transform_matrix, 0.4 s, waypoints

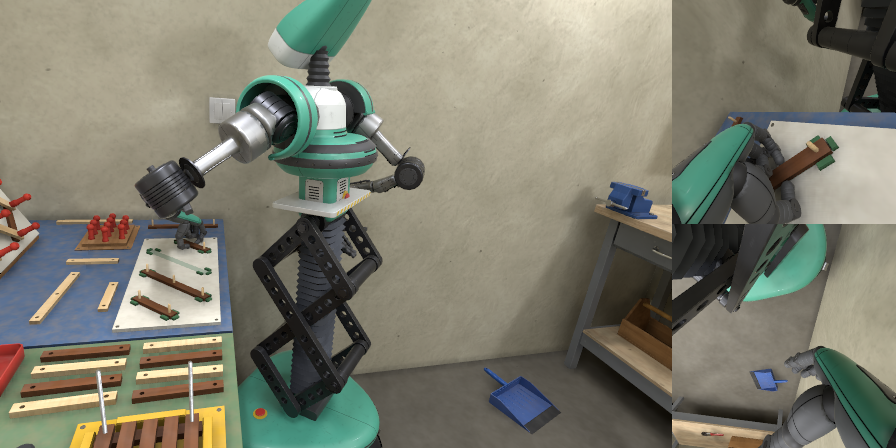R -55 -262 -18, -94 -18 -28, 29 -4 -95, 96, tips 15 -12 123, 21 106 124, 4 106 125, -13 107 122, -28 104 102. L 338 156 6, -1 -2 -100, 8 100 -2, 12, tips 18 -27 107, 18 -64 108, 7 -44 67, -10 -41 61, -22 -41 54. Base. Camera -528 1099 557, 36 -87 -34, -91 -41 9
right matrix: -0.158 0.294 -0.943 -0.055 0.983 -0.041 -0.178 -0.262 -0.091 -0.955 -0.283 -0.018; gripper: 0.096; thumb: 0.015 -0.012 0.123; index: 0.021 0.106 0.124; middle: 0.004 0.106 0.125; ring: -0.013 0.107 0.122; little: -0.028 0.104 0.102
left matrix: -0.997 0.079 -0.005 0.338 0.079 0.997 -0.024 0.156 0.003 -0.024 -1.000 0.006; gripper: 0.012; thumb: 0.018 -0.027 0.107; index: 0.018 -0.064 0.108; middle: 0.007 -0.044 0.067; ring: -0.010 -0.041 0.061; little: -0.022 -0.041 0.054
base: 0.000 0.000 0.000

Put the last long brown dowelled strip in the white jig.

left matrix: -0.999 0.037 -0.011 0.345 0.037 0.999 -0.024 0.151 0.010 -0.024 -1.000 0.024; gripper: 0.017; thumb: 0.017 -0.025 0.106; index: 0.017 -0.069 0.107; middle: 0.007 -0.044 0.073; ring: -0.010 -0.040 0.064; little: -0.021 -0.039 0.057
